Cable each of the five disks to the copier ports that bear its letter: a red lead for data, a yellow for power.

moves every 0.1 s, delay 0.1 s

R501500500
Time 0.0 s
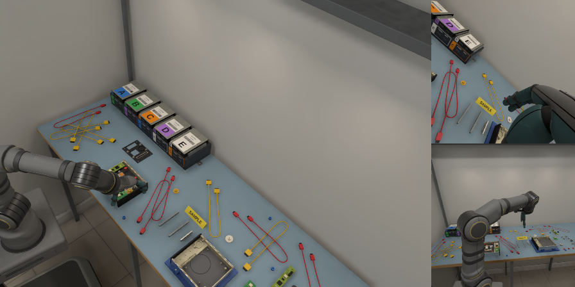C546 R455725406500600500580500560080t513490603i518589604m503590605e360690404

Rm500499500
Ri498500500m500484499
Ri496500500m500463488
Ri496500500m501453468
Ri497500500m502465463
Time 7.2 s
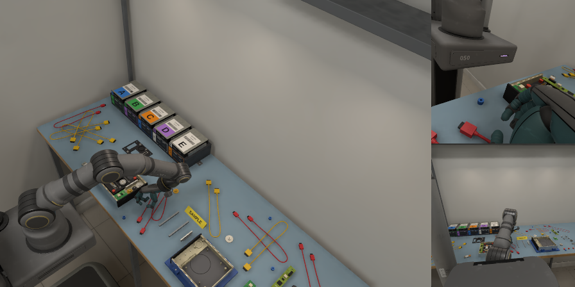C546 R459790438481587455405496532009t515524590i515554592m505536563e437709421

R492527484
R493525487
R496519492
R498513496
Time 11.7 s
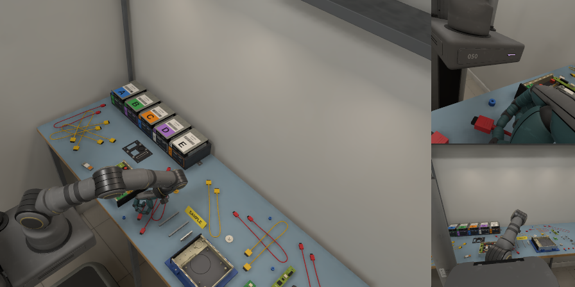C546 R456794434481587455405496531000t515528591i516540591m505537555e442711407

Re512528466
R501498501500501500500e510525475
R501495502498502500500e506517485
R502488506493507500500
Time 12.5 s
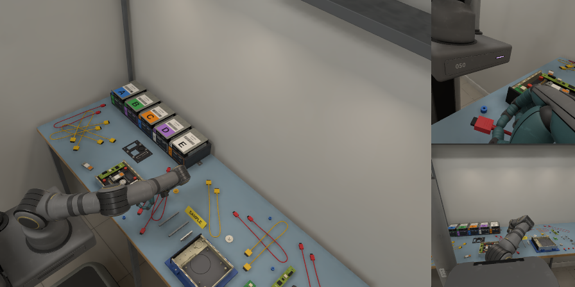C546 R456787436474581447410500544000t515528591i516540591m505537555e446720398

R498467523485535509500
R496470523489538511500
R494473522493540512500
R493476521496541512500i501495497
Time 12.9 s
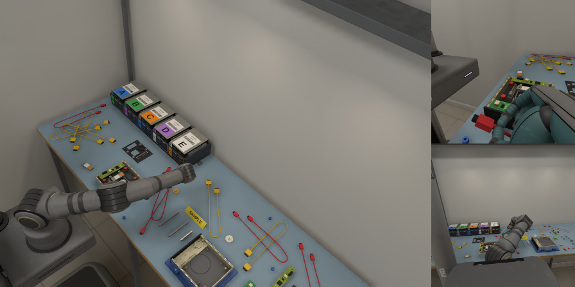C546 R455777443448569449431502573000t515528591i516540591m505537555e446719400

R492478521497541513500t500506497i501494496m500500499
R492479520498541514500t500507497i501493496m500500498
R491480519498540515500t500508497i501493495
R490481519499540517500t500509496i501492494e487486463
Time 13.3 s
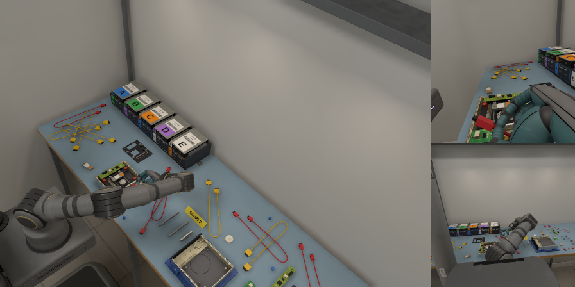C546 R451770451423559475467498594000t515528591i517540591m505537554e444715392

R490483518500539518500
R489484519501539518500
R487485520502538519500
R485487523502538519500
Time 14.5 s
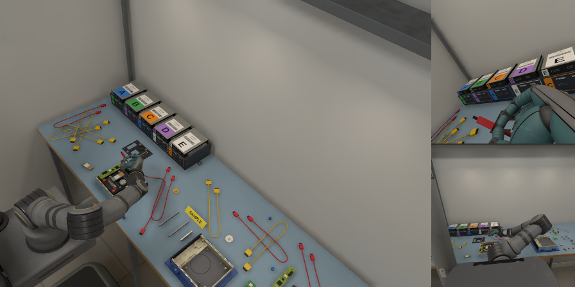C546 R435767482426532559564508576000t515529591i517540591m505537553e434709372

R490523524485529495500e517605473
R495518520487533494500e514613486
R501514518489537493500e511600508
R505513517490541493500e512579533
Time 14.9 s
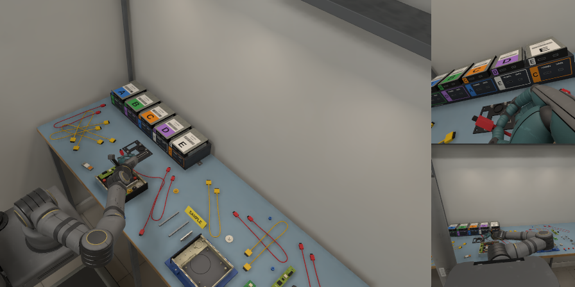C546 R431776490446545571583515553000t515529591i517540591m505537553e440733365

R507512515490543493500
R508513514489543493500e522523570
R510514514487542494500e521506583
R513515514485541494500
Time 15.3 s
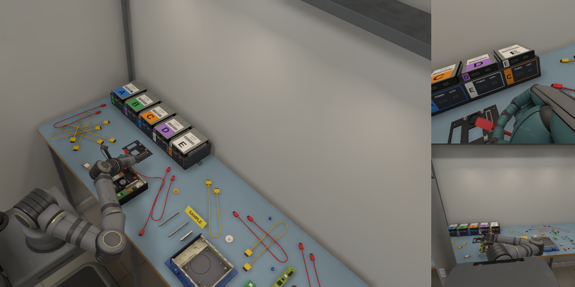C546 R434780495482556581598513513000t515529591i517540591m505537553e444753377

R517517515482539495500e508493590
R522519515479537496500e500486587
R528520517476533498500e495478578
R534519518476529499500e490472569
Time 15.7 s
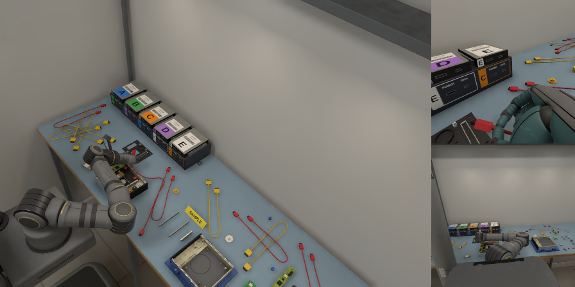C546 R441786499515570570596507472000t515529591i517540591m505537553e448752402

R537516520479522499500e488472556
R537512521484516498500e487477545
R533509520490510497500e489488531
R529506519494506497500
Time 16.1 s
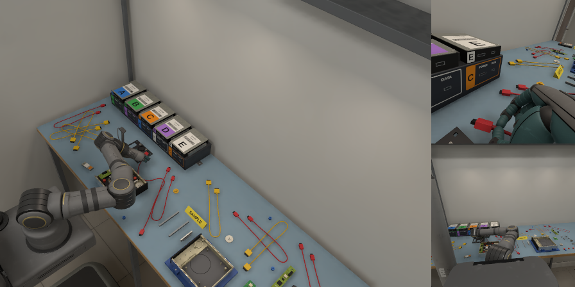C546 R452792505530583548586498450000t515529591i517540591m505537553e445744421

R523504516497503497500
R519503513498502497500t500507497i501494496
R513501509t500505498i501496497
R508501505500500498500m500500501
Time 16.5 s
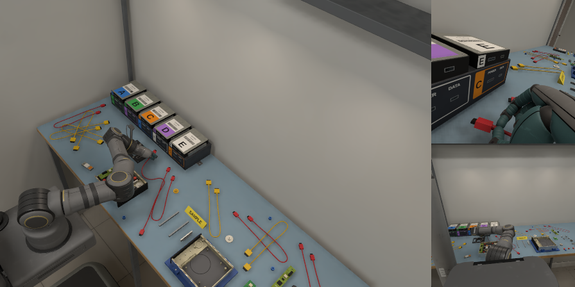C546 R459793509534584543584493446000t515529591i517540591m505537553e443743427

R504500503
R502500501
Ri501495497m500500501
hold
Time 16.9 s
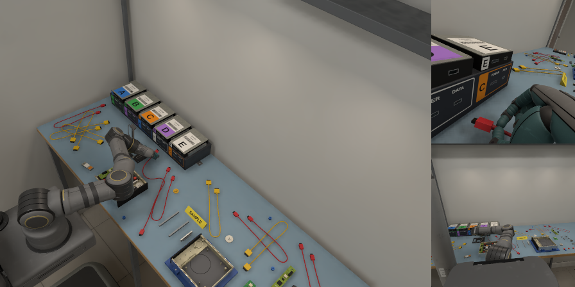C546 R460793510535583543584492446000t515529591i516540591m505537554e442743429

hold
R502498501499500497500
R504497504497500494500
R508494508495500490500
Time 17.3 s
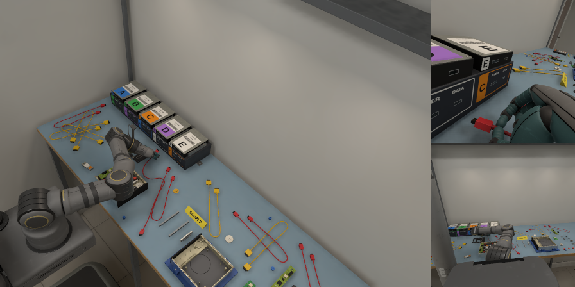C546 R461793511536583543584491446000t515529591i517540592m505537554e442743429

R511492511493500486500
R512492512494500487500
R511493510495500489500
hold
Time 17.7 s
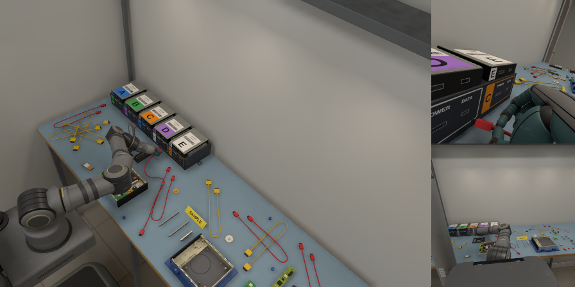C546 R464791514547580537582477447000t515529591i517540592m505537554e439741434

R504497503
hold
R501499500
hold
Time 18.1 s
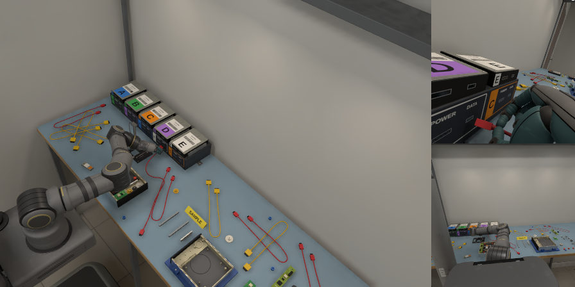C546 R465790515550579536581473448000t515529591i517540592m505537554e438741436

hold
R500500500501501502500
R500500500503501505500
R500501500506503510500
R500501500510504515500
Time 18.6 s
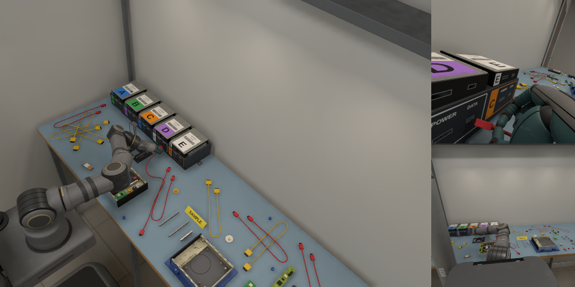C546 R465791515548580537581475447000t515529591i517540592m505537554e438741436

R500502500513505518500e509508485
R500502501515505520500
R500502500517505520500
R500503500519505519500
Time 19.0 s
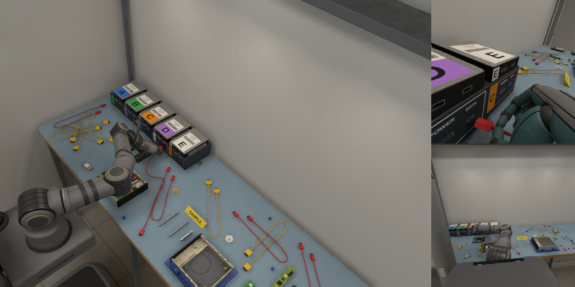C546 R465791515536582545581497441000t515529591i517540592m505537554e440743433

R499503500520505517500
R499503500521505516500
R499503501521505515500
R499503500521504514500e508518475
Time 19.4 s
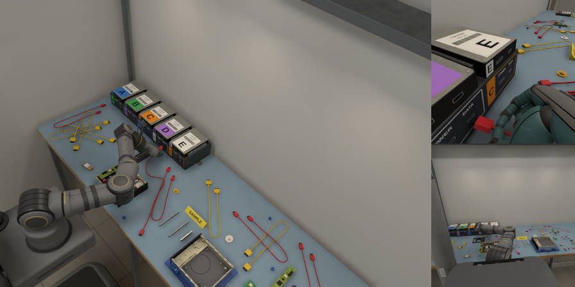C546 R464792516524576560576524439000t515529591i517540592m505537554e443746426

R499503500519504511500
R499502500516503508500
R500501500511502505500
hold
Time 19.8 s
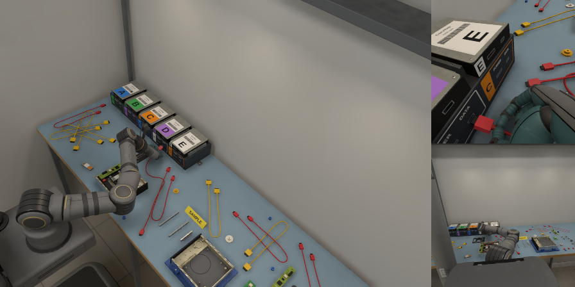C546 R463793517519566573570543443000t515529591i517540592m505537554e445750419

hold
hold
hold
R500499499499498501500
R500499499497497502500
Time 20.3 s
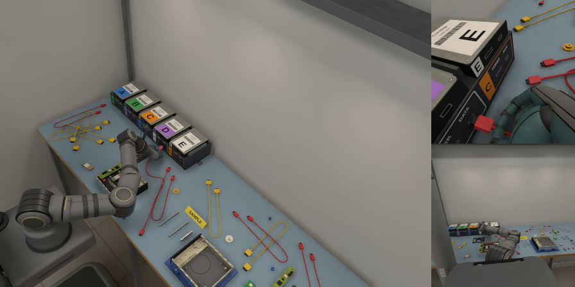C546 R463793517518564575569547444000t515529591i517540592m505537554e445752418

R501498498494494504500
R501497498492492506500
R502497498491491506500
R501497499493492505500
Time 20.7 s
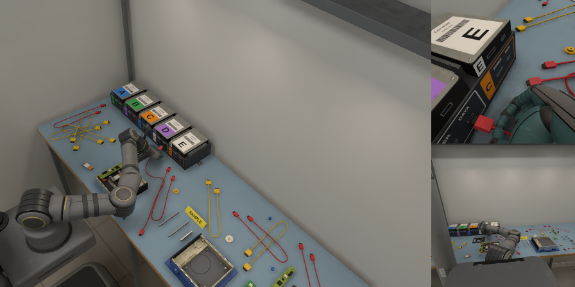C546 R463793516512567573570546445000t515529591i517540592m505537554e446751418

R501498499495495503500
hold
hold
hold
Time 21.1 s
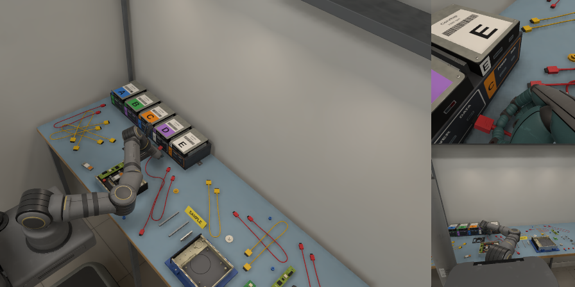C546 R463793516505572569571546447000t515529591i517540592m505537554e446749418

hold
R501500500
R501500501t500504498m500500501
R502500502i501496497
R502500502m500500501
R503500502m500500501
